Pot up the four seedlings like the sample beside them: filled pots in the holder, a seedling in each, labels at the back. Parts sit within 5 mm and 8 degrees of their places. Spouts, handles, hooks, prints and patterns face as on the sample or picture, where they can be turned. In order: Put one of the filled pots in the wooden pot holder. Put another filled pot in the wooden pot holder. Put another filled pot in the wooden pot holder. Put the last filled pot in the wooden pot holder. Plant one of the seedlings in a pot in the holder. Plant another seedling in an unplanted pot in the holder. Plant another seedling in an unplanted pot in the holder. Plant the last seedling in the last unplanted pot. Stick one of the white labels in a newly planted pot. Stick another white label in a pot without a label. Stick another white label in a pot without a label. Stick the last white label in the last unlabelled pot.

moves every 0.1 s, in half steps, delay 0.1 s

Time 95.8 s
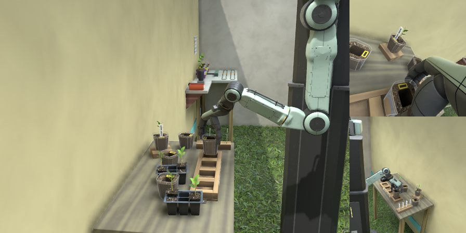C516 R539629612499600500441500581080t520505649i531603650m508604650r486551567e640601574

R496532506
R498532502
R500530500
R502524498
R502512498
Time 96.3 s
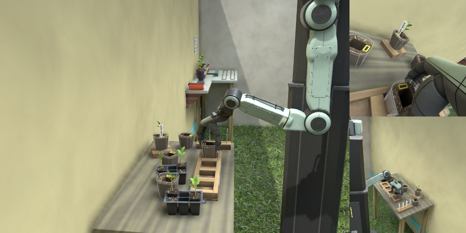C516 R538638613500600500440500580080t519505649i531603650m508604650r486551567e642601574

R500504500
hold
hold
R500500500500500498500t501506500i500496500m500498500
Rt500502500i500499500m500499500
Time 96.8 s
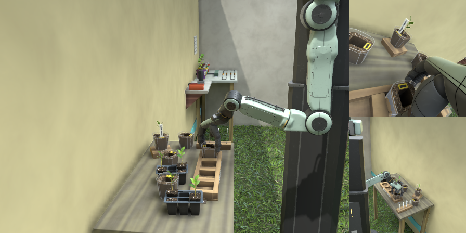C516 R538639613500600500440500580080t519505649i531603650m508604650r486551567e642601574

Rt500499500i500501500m500501500
hold
Rt500499500i500501500m500501500
Rt500499500i500501500m500501500
Rt500497500i500503500m500503500
Rt500494500i500508500m500508500r500499503
Rt500492500i500511500m500510500r500497507
Rt501496500r500497508
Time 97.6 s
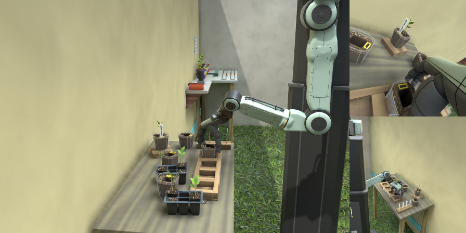C516 R538639613500600500440500580097t519497648i531612650m508613650r486550571e642601574

Rr500499507
Rr500500505
R500496500
R500484500500500502500r500500502
R498468500
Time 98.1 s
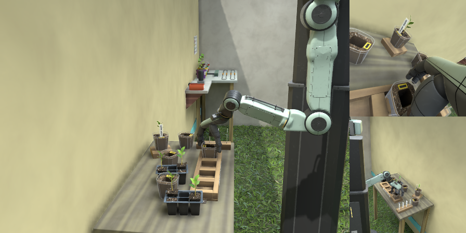C516 R538638613500600500440500580101t520496648i531616650m508616650r486548579e641601574

R492440497500502500500
R481418492500506500500
R447426481500516500500
R416450471500524498500
R397478463500528498500
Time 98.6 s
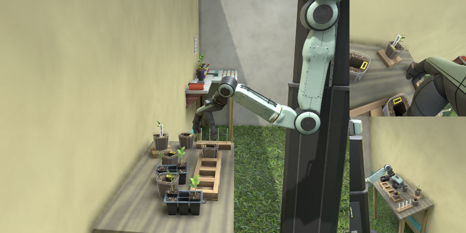C516 R530622610499600500448499585101t520496648i531616650m508616650r486549579e631601576

R389496461500532500500
R393504461500532500500
R399504461500530500500
R409510466500526500500
R418520471500522500500
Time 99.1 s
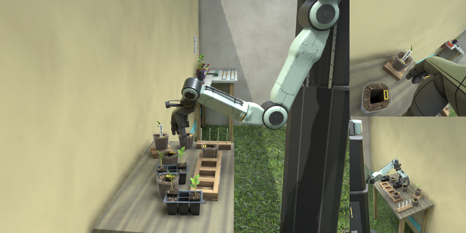C516 R501622600500600500475500597101t520496648i531616650m508616650r486549579e597593574

R442528479500516502500
R473530490500508502500
R496522498
R502508500
R502502500
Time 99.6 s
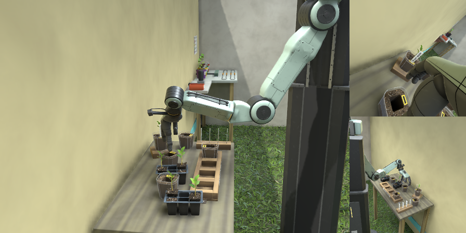C516 R491628596500600501485499599101t520496648i531616650m508616650r486549579e584587572

hold
Rt500502500m500499500
R500508500
R502520500t500506501i500498500m500497500r500500499
R502536500t500501500i500499500m500499500r500500501
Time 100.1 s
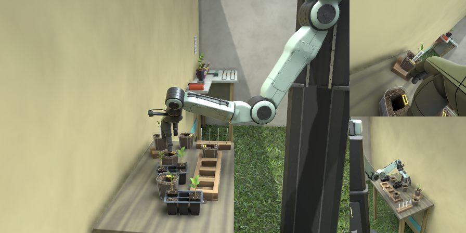C516 R491629596500600501484499599099t520498649i531616650m508615650r486549579e585587572

R500550500i500498500
R500548500r500500501
R500536500
R500520500
hold
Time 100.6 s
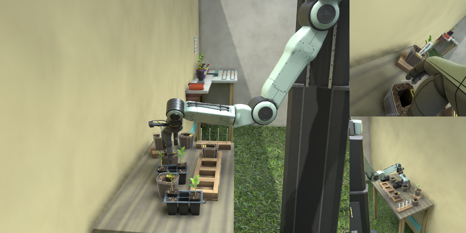C516 R491641596500600501484500599096t520499649i531614650m508614650r486549580e586588572

hold
Rt500501500m500499500
Rt500505500i500497500m500496500
Rt500506500i500496500m500495500
Rt500506500i500496500m500495500
Rt499505500i500496500m500495500
Rt499505500i500496500m500495500
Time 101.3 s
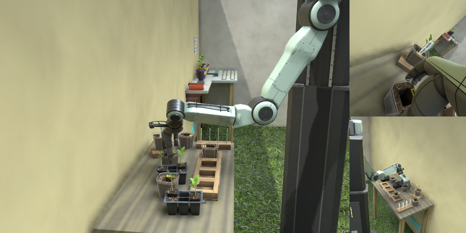C516 R491641596500600501484499599085t520505649i531609650m508609650r486549580e586588572

Rt500505500i500496500m500495500
Rt500499500i500496500m500501500
Rt500501500i500501500m501500500
Rt500505500i500499500m500498500r500500499
Rt500510500i500498500m500495499r500500496
Rt500510500i500496500
Ri500496500m500494499r500500496
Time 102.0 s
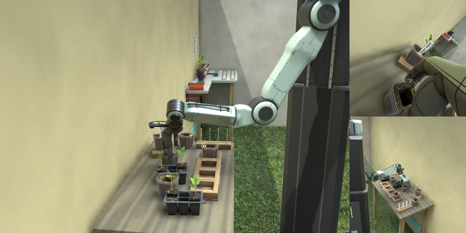C516 R491641596500600501484499599080t520507648i531606650m508607650r486549578e586588572

R500488500t500509500r500500497
R500470500r500500497
R510456499500486500500m500495500r500501497
R524450496500466500500r500501497
R539454493500452500500
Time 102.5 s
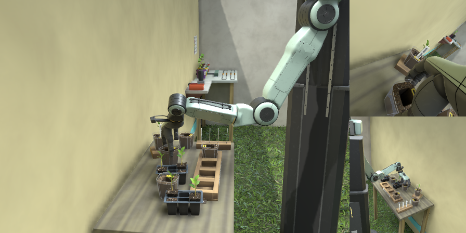C516 R492634596500600500477500597079t520508648i531605650m508607649r486549572e588589572

R547470492500440500500r500501497
R553484490500430500500
R553490490500428500500
R553492490500430500500r500501498
R551492490500432500500
